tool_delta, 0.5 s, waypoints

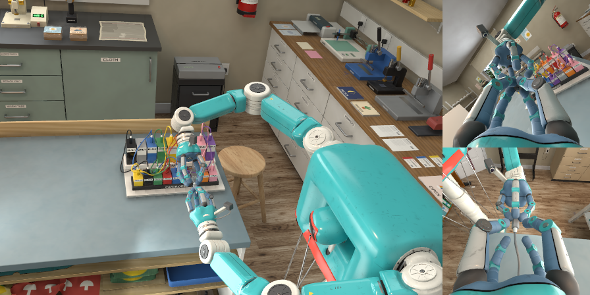R 21 895 1106, 26 55 -79, -79 59 15, 33, tips 0 -23 123, 23 0 123, 0 23 123, -23 0 123. L 35 905 1069, -30 -25 92, 95 0 31, 5, tips 0 9 123, 6 0 122, 0 -10 123, -14 0 123. Base. Camera 1123, 7 56 82, 99 -12 0

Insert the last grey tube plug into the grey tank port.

R503496515529529500489t500506500i495500500m500496500r504500500 L500500500500500500495t499489494i488500493m497516491r518500490 B500500500
